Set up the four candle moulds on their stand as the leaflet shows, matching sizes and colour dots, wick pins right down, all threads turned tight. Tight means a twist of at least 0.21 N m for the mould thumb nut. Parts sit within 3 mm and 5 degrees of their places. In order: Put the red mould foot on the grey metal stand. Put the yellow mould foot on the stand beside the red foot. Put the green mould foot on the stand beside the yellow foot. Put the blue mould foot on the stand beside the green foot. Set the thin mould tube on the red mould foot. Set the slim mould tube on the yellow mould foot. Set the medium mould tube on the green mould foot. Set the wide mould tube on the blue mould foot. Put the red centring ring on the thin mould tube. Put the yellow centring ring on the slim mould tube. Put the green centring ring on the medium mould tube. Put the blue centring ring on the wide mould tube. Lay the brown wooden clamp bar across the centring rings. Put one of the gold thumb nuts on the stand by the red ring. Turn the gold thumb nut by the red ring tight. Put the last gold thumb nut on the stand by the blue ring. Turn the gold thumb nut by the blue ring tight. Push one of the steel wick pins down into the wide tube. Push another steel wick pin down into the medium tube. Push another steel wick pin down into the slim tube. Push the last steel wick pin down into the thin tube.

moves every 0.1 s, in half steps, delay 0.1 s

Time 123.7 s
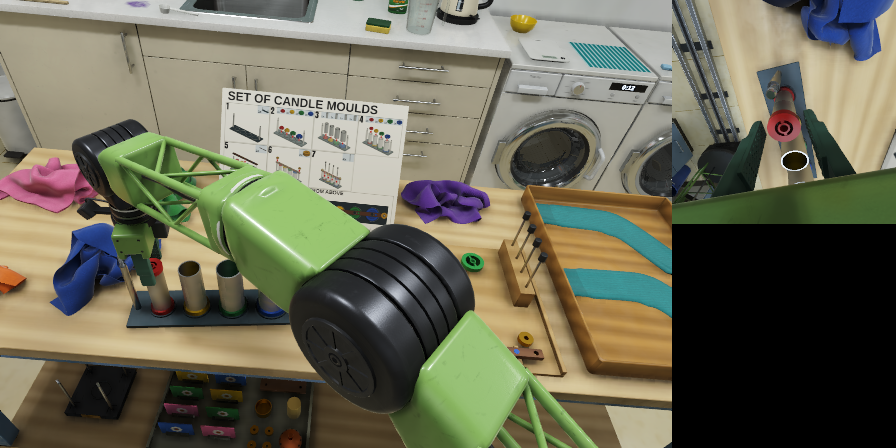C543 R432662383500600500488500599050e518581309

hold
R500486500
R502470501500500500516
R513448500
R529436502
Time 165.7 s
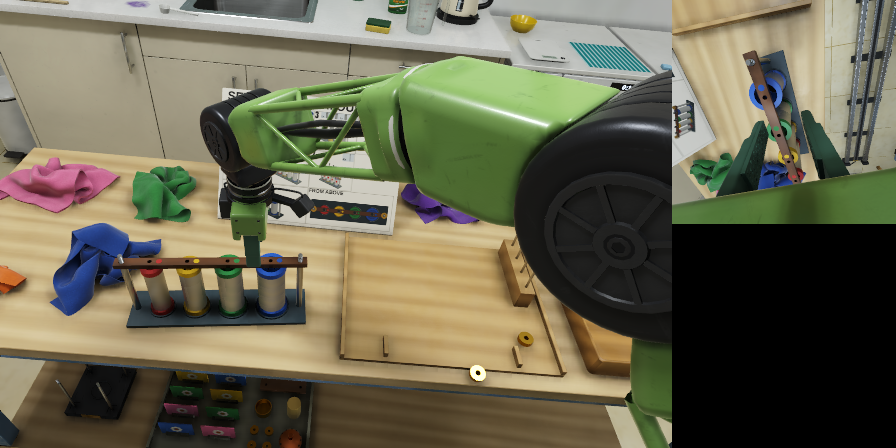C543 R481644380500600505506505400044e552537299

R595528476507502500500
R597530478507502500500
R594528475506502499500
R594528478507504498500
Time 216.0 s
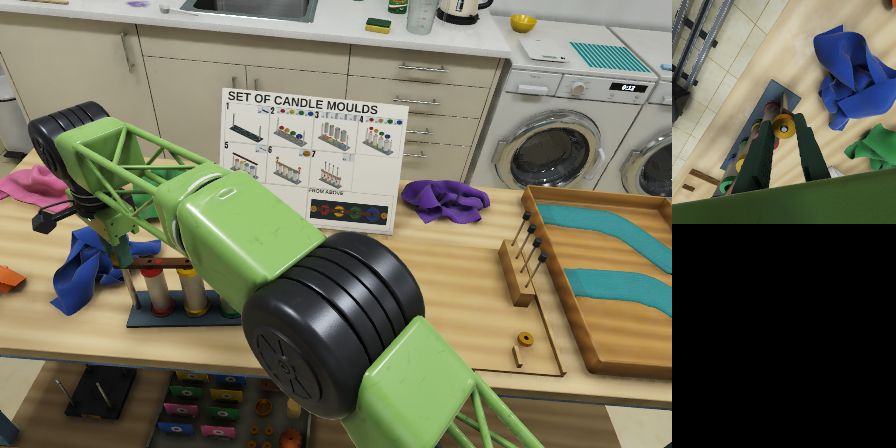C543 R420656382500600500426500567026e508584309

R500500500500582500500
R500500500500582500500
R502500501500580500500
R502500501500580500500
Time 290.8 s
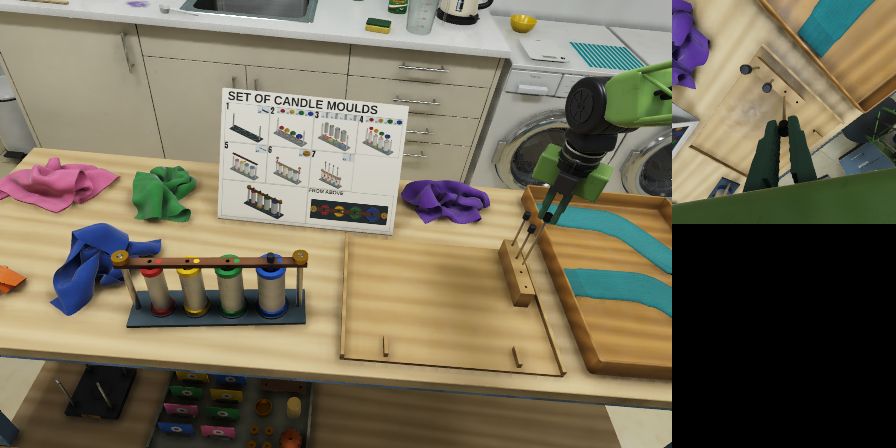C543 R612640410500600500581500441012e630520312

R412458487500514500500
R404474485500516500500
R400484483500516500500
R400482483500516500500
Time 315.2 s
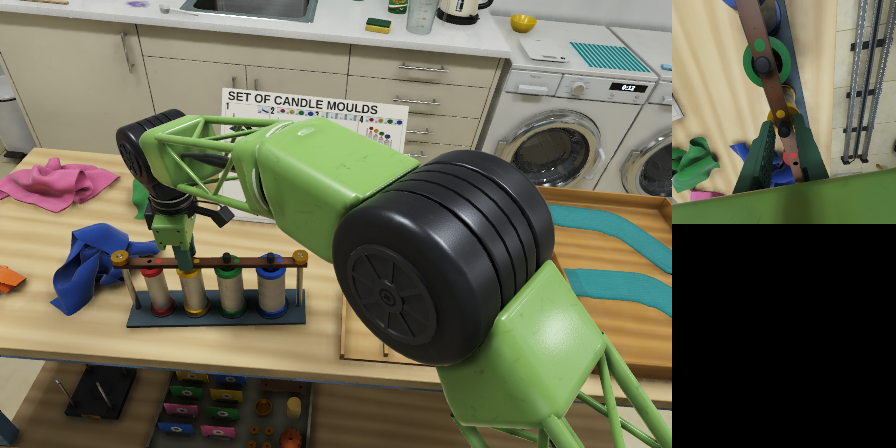C543 R448657385501600501508501400025e526559308

hold
R500486500
R502470501500500500511
R518450506
R539442512500498500500
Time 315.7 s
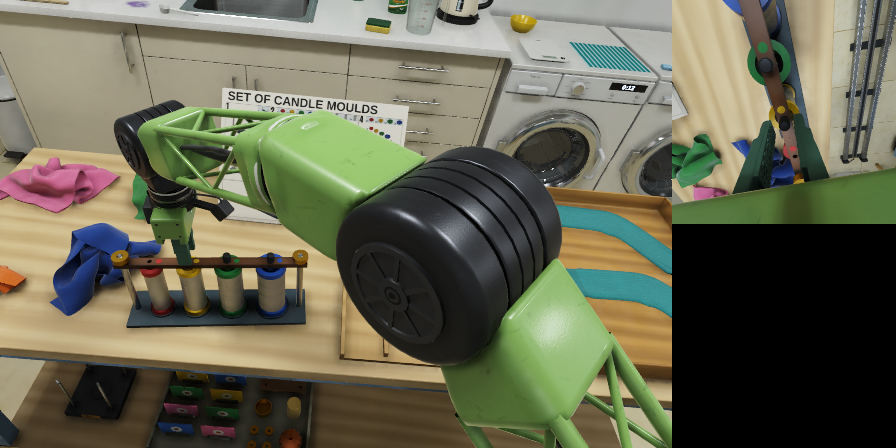C543 R448653385501600501508501400028e527558307

R569458522
R591482528500498500500
R602496531
R603496530498498499500
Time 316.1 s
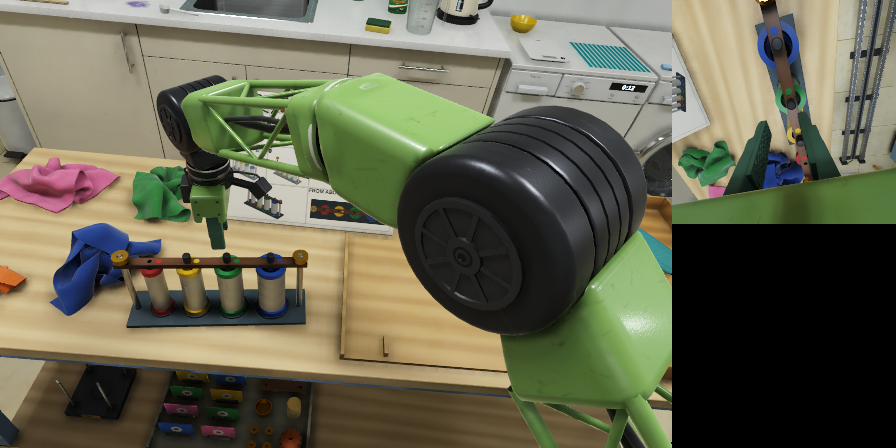C543 R465645390501600501510501400036e537549307

R602496531498496499500
R602498531
R600496530500498500500
R602498531500498500500
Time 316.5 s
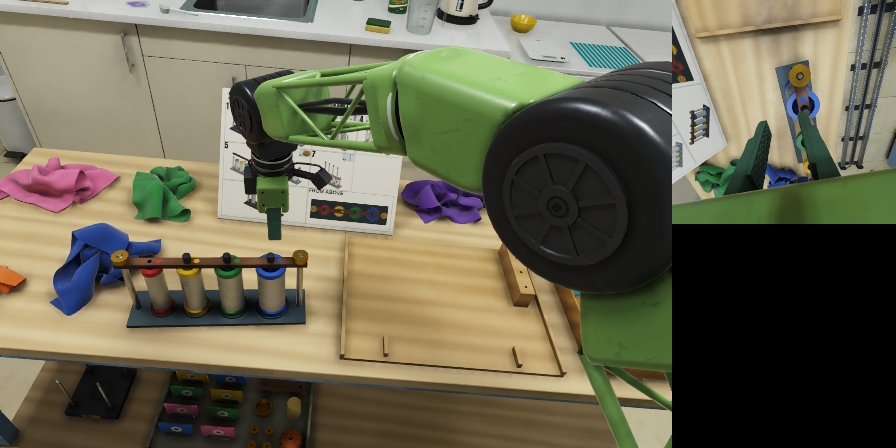C543 R488645397501600500512500401036e551541310

R602498531500498500500
R602496531500498500500
R600498530500498500500
R602498531500498500500
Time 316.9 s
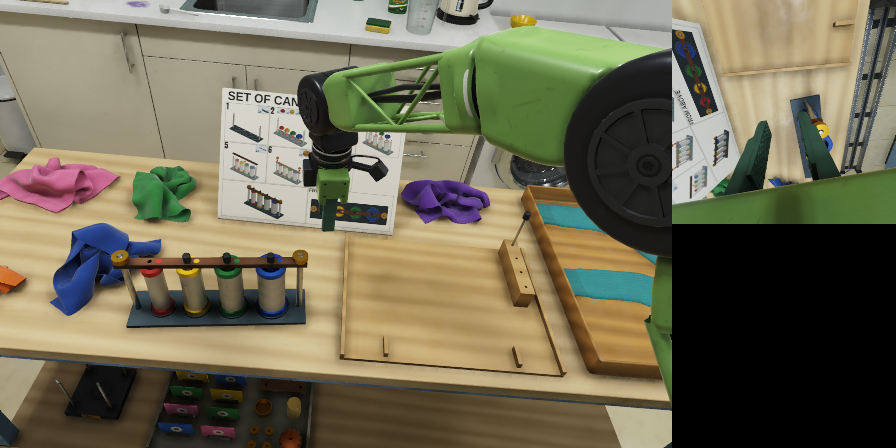C543 R511644404500600500513500401036e564535313

R602494531500496500500
R600498530
R594498528500498500500
R584496525
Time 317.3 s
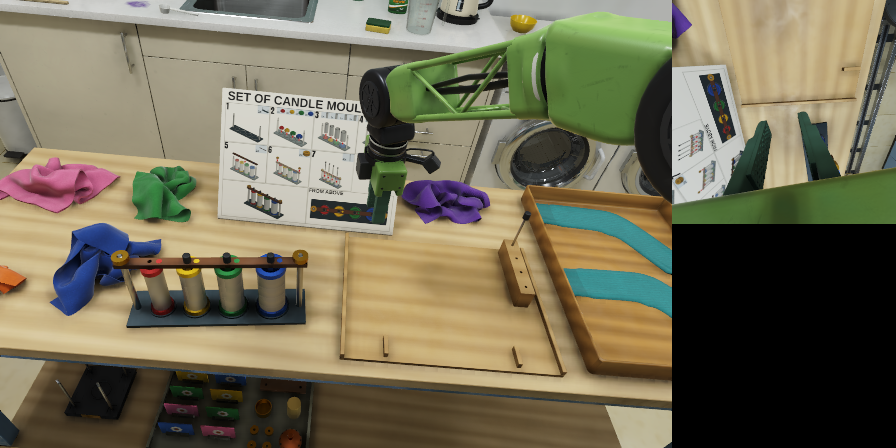C543 R533644410500600500516500401036e577532315

R561498518
R537500510
R516500505
R503500502500498500500
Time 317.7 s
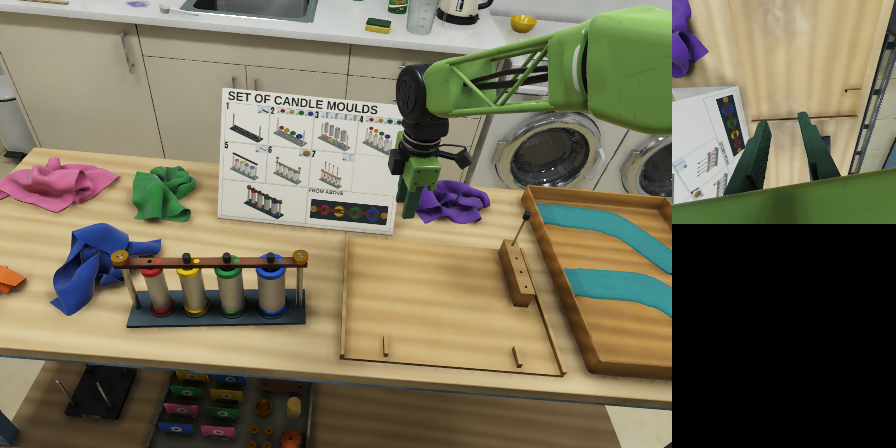C543 R545643414500600500516500401036e584530317

hold
hold
B500499499
R500500500 B500499489
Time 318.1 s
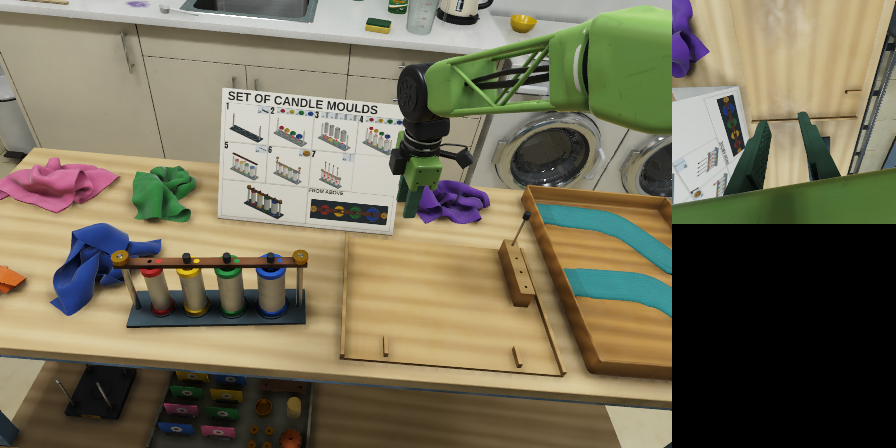C543 R545643414500600500517500401036e585530317

B500500473
B500501461
B500500460
B500500472
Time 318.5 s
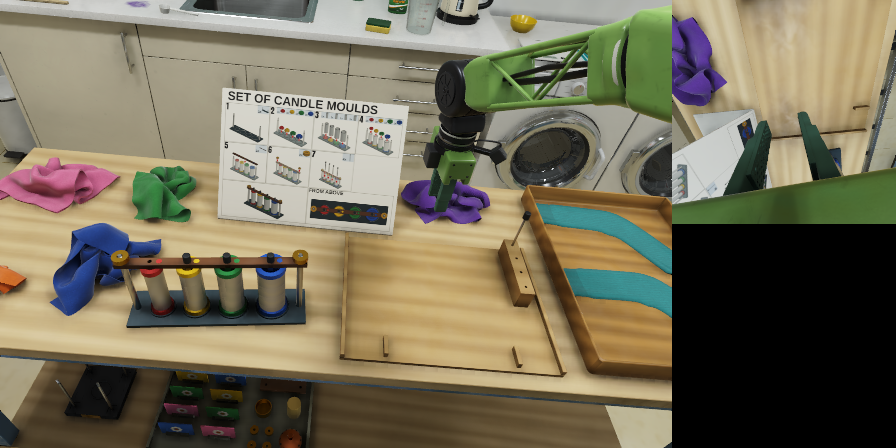C543 R565643421500600500508500400036e594530321

hold
hold
hold
hold
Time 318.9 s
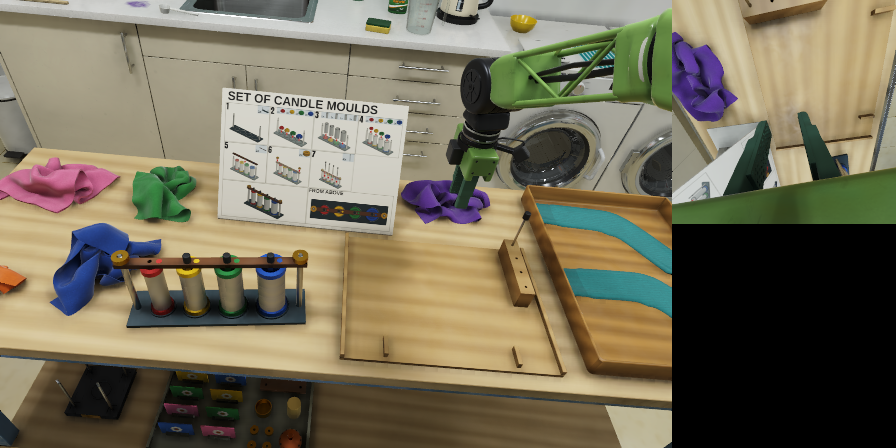C543 R572643423500600500505500400036e600530322

hold
R513500502
R529500504
R556498509500498500500
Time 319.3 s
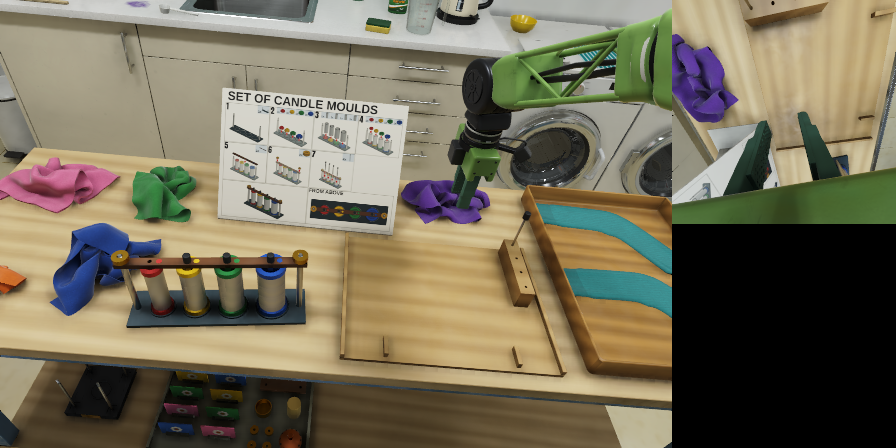C543 R574643423500600500505500400036e600530322

R578496513
R592496517500498500500
R600496517
R602496517500498500500
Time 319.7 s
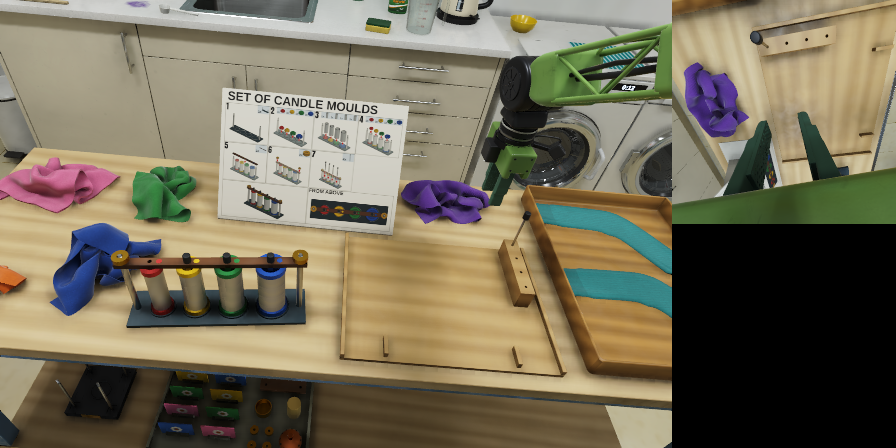C543 R592642427500600500507500400036e609529324

R600498517
R582520514498498499500
R562540511
R532542507
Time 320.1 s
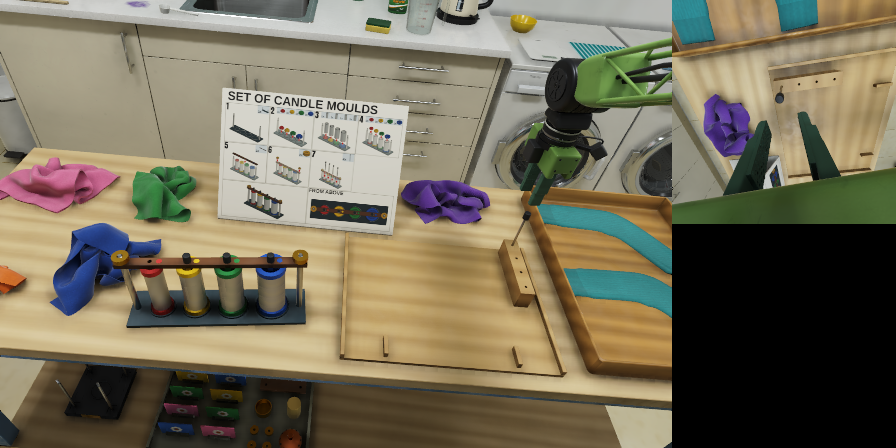C543 R612645430500600499508499400036e620530326

R512530501
R501516498
hold
hold
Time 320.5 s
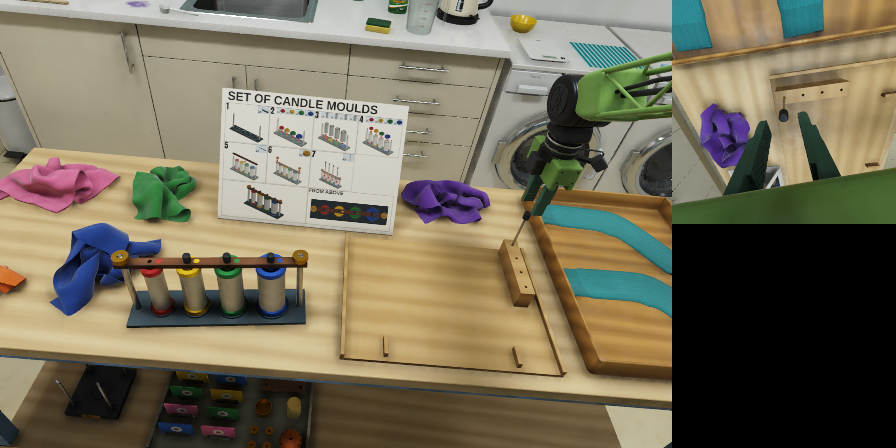C543 R615651430500600499508499400036e622533329

hold
R499506502
R499516502
R499528502
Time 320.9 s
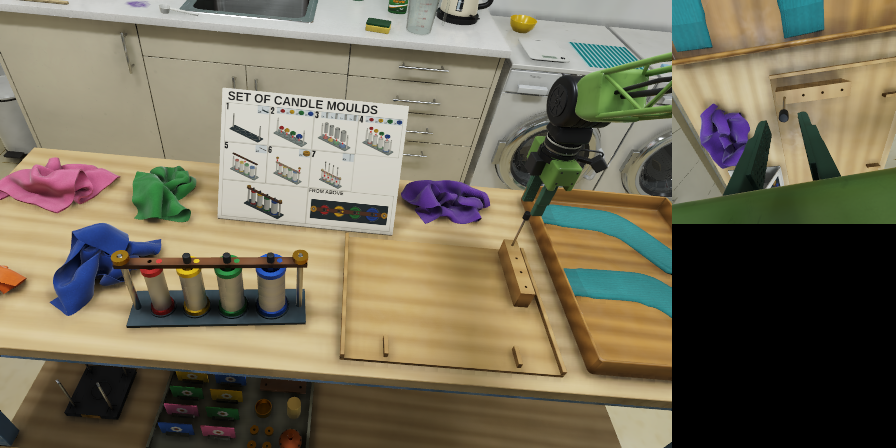C543 R615652430500600500508500400036e622533329

R500536500
R500530500
R500520500
hold
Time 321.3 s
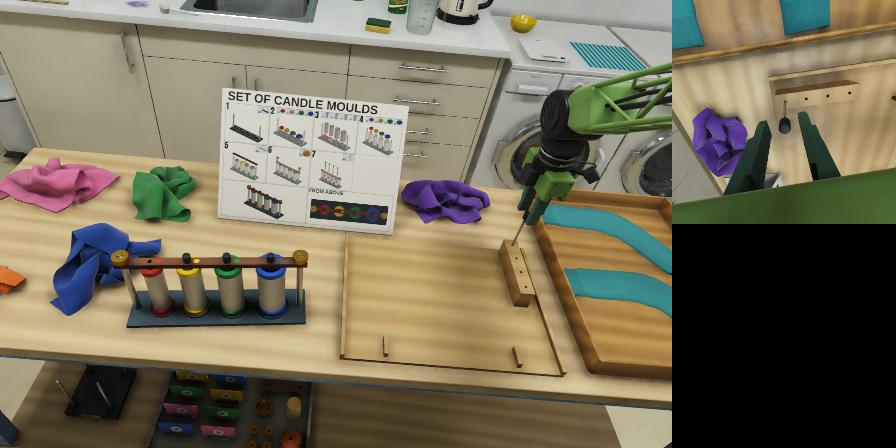C543 R615658431500600499508499400036e622535332

hold
R500500500
hold
R500500500500500500464
hold
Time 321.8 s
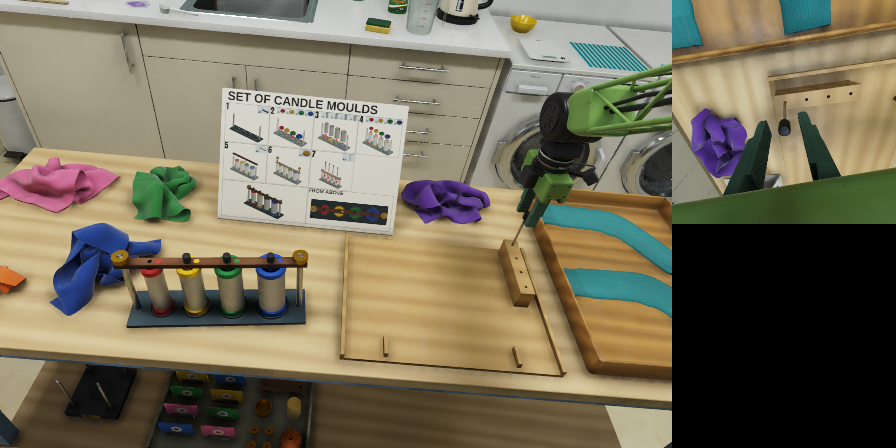C543 R615659430500600500508500400036e622536332

hold
hold
hold
hold
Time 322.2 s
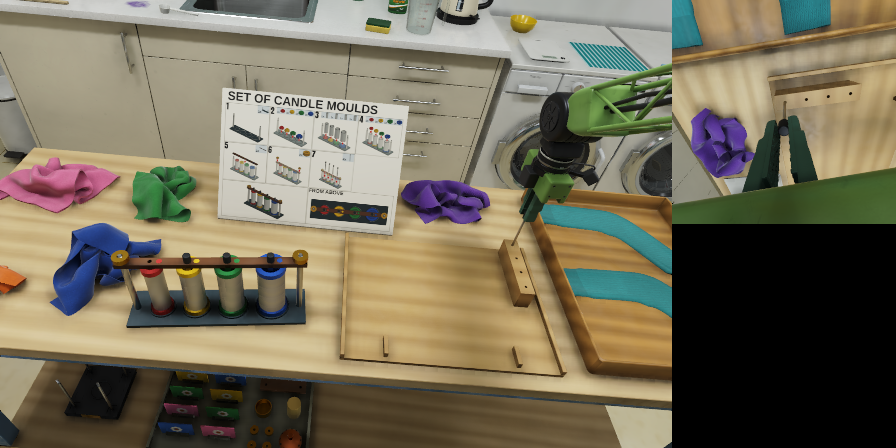C543 R615659430500600500508500400013e622536332

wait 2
R500488500
R500472500
R501454498
R500442500
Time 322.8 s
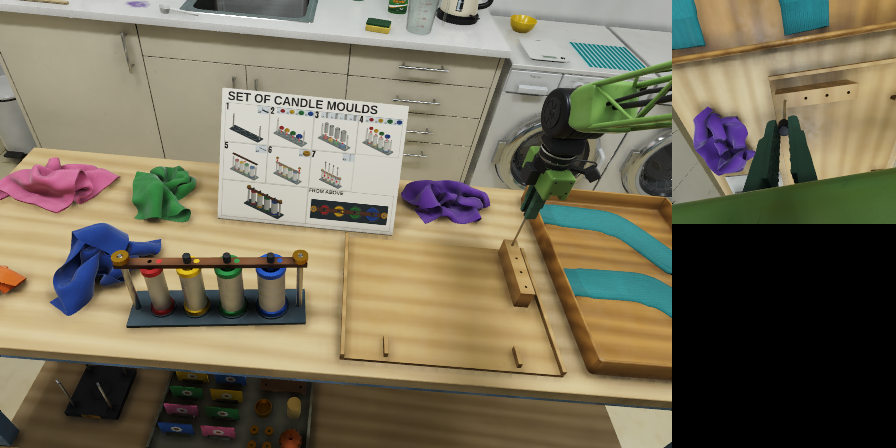C543 R615656430500600500508500400013e622535331

R491434498
R477432498
R446442492
R417458488500502500500
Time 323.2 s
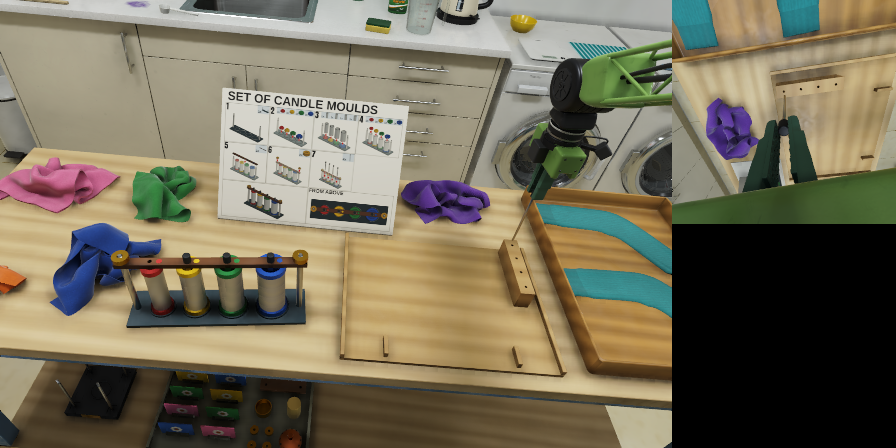C543 R612642430500600500508500400013e621530326

R401472486
R398476486500502500500
R398476486
R398476486500502500500
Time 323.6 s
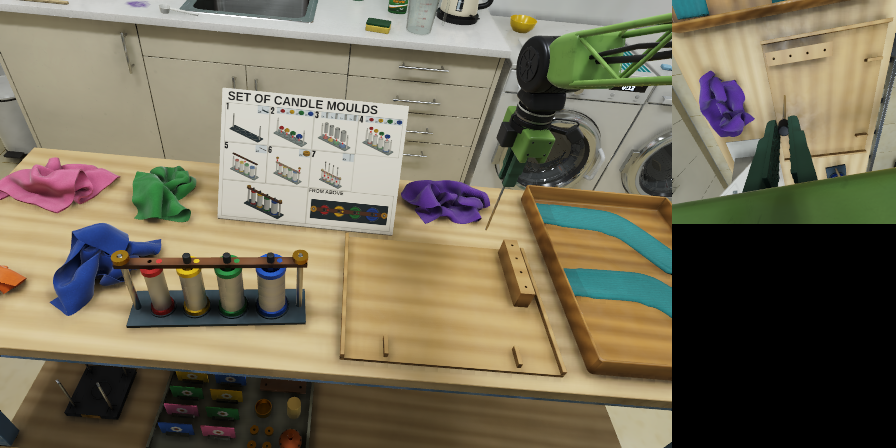C543 R592634427500600500506500400013e610527322

R399476484500504500500
R398478486
R398478486500502503500
R398478486500504503500
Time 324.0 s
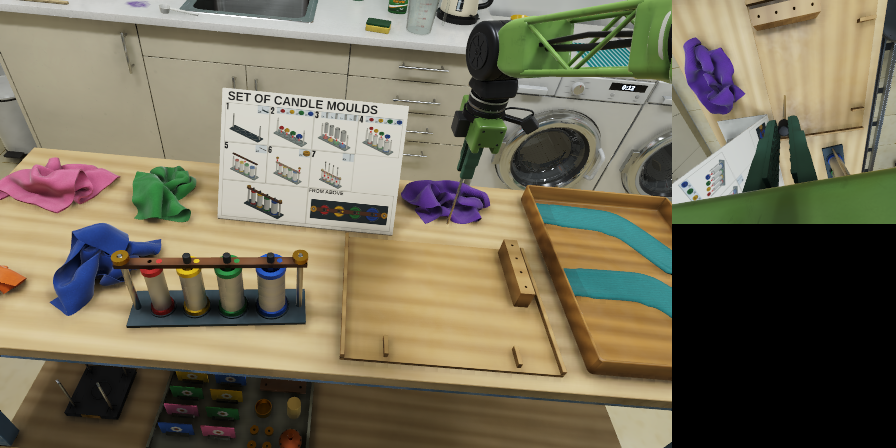C543 R569629424501600500504500400013e599527319

R399476484
R399478484500502500500
R398476486500502500500
R398478486500502500500
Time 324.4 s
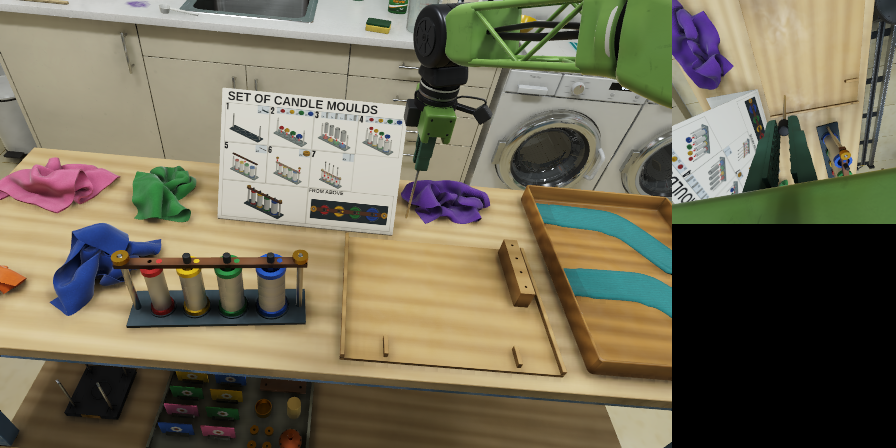C543 R546624421500600500502500400013e587529317

R398478486500504500500
R401478486
R407480488
R417482488499502502500
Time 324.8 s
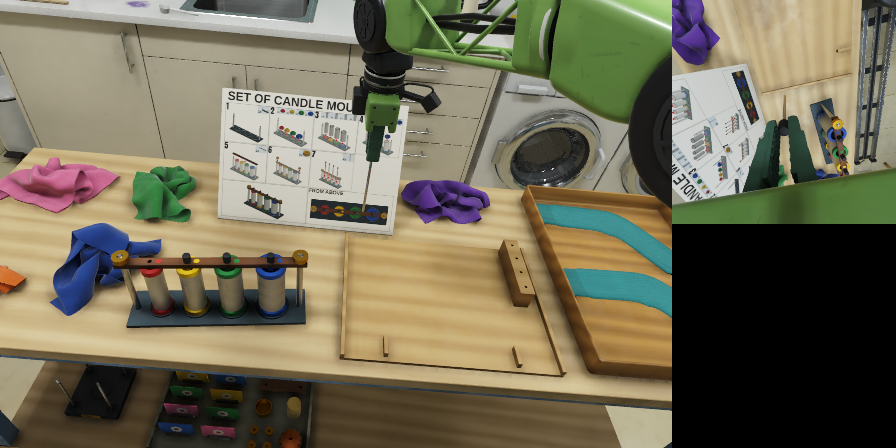C543 R524618418500600500500500400013e575533317

R439486492
R464490495
R482498497
hold
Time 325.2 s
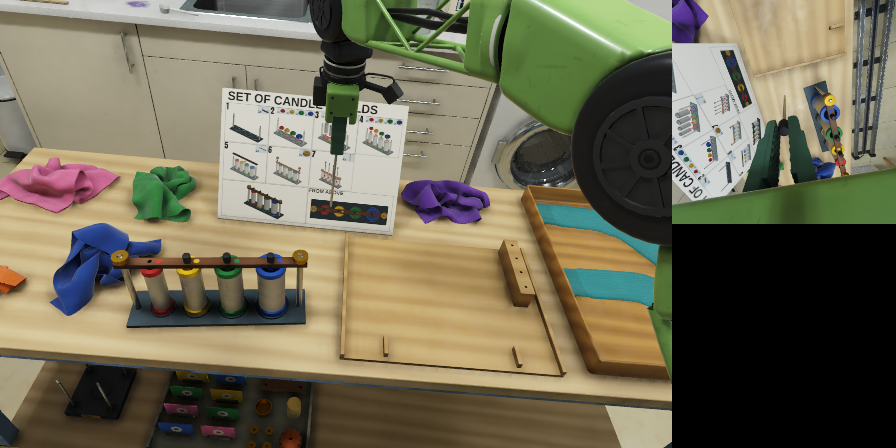C543 R510615416500600500499500400013e568537317

hold
hold
B501501505
B502503520
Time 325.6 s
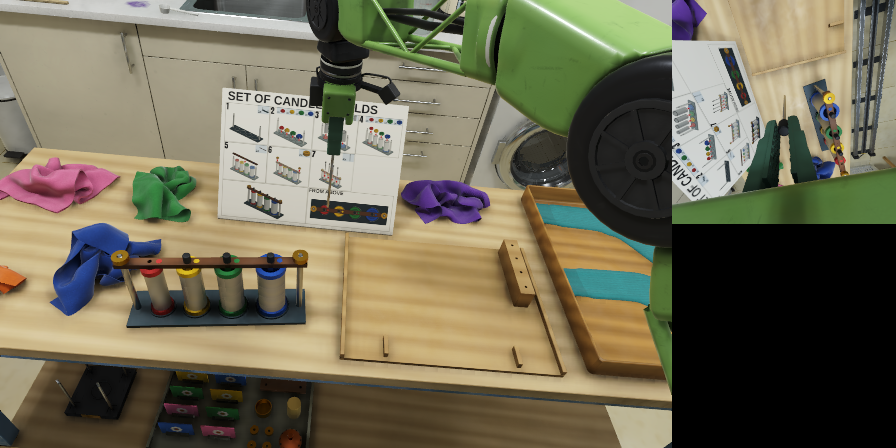C543 R509615416500600500499500400013e567538317

B502506536
R497498498501500498500 B503508545
B504507541
B503504526
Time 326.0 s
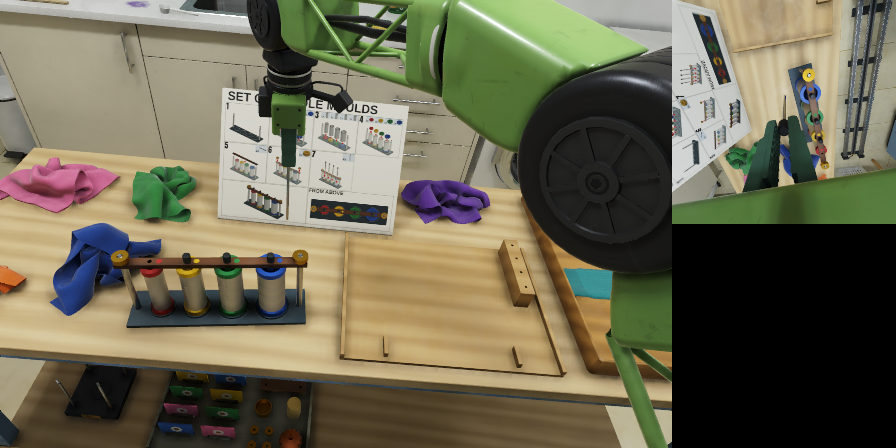C543 R486615402500600500508500400013e553538310

R503500502
hold
hold
hold
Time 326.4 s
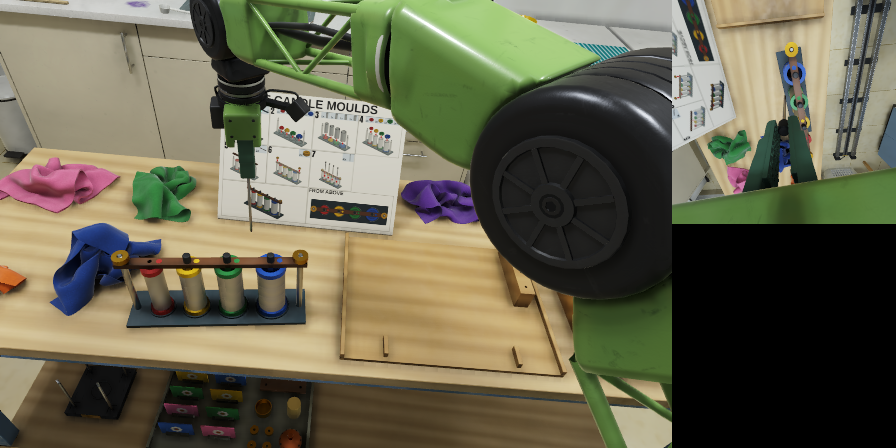C543 R475615396500600500513500401013e547538306

hold
R491500498
R478498493
R457498488500502500500
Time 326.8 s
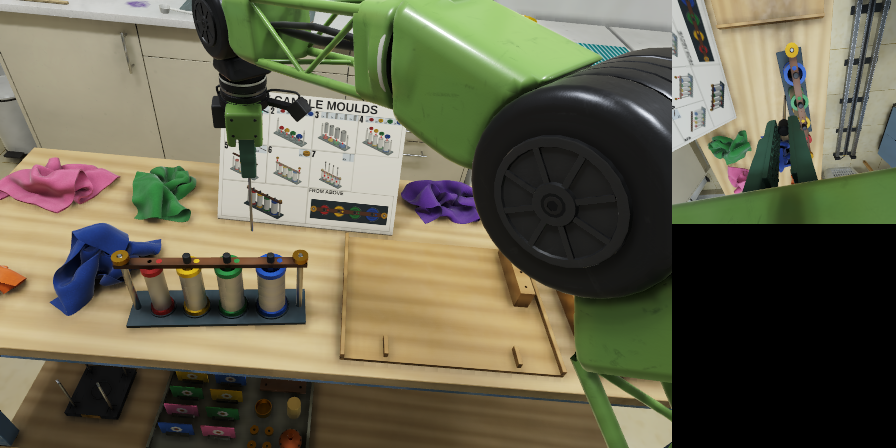C543 R475615396500600500513500401013e547538306

R439498482
R424498478501502498500
R414498475
R411498476500502500500
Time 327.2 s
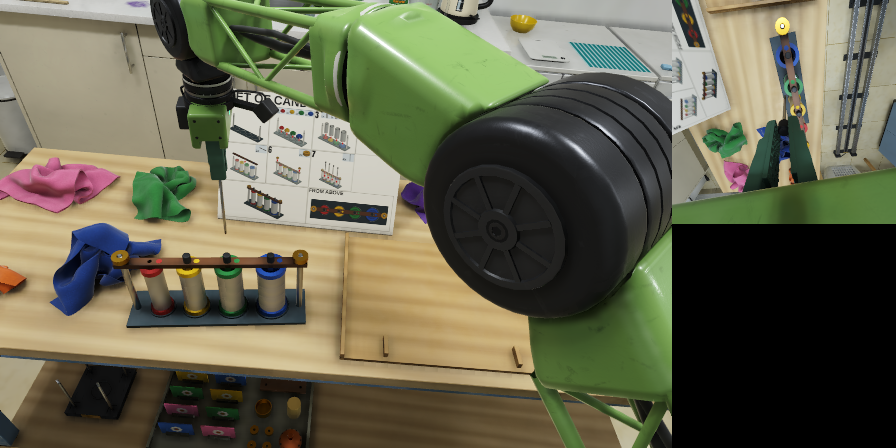C543 R462614392501600500511500401013e538543306

R412498474500504500500
R412500474
R415506476500502500500
R433526482500502500500
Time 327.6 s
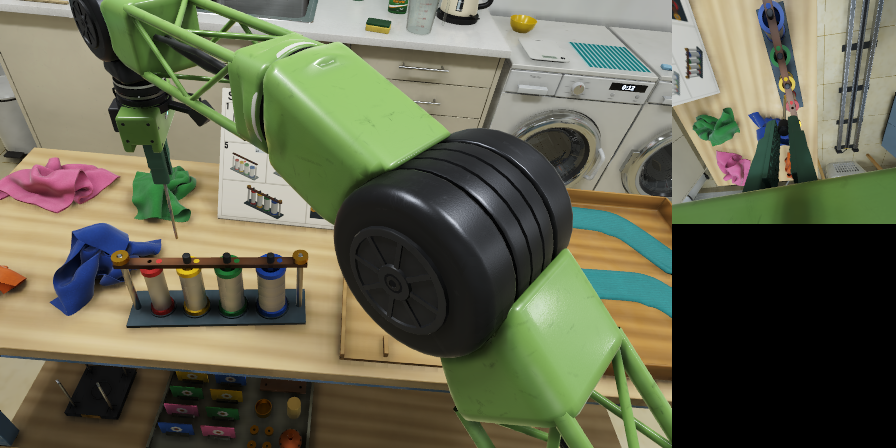C543 R442614386501600500509500400013e524555306

R457544488
R480540493
R496528499
R502510501
